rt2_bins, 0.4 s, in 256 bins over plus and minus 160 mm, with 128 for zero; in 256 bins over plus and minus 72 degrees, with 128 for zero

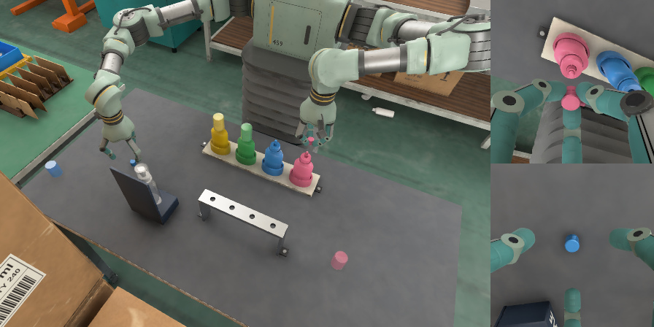R 575 -363 62, 0 0 -100, -76 65 0, 77, tips 0 -47 146, 40 23 147, -40 23 146. L 389 182 211, 0 0 -100, 80 -61 1, 12, tips 0 13 146, 12 -8 146, -13 -8 146. Base. Camera 1012 274 861, -56 -26 -79, -44 90 1

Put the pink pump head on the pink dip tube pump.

0 128 128 128 128 128 128 117 128 128 128 128 128 128 128 128 128 127 127 99 129 128 116 255 128 128 128 128 128 128 128 128 128 128 128 128
